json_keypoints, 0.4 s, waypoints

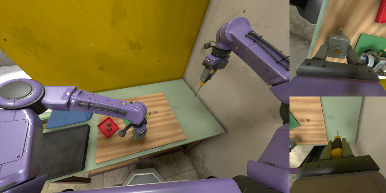R 528 -360 328, 0 0 -100, 31 -95 0, 30. L 354 15 93, 0 0 -100, 88 47 0, 57. Base. Camera 129 -5 642, 67 -4 -74, -7 -100 0
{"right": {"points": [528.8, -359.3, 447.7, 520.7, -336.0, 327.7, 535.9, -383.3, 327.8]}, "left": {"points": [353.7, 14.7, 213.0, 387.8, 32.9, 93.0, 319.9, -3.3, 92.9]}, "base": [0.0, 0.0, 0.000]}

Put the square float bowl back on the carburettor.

{"right": {"points": [528.8, -359.4, 448.0, 525.2, -350.2, 328.0, 531.3, -369.2, 328.0]}, "left": {"points": [365.1, 17.8, 275.8, 394.9, 33.7, 155.9, 335.8, 2.2, 155.7]}}
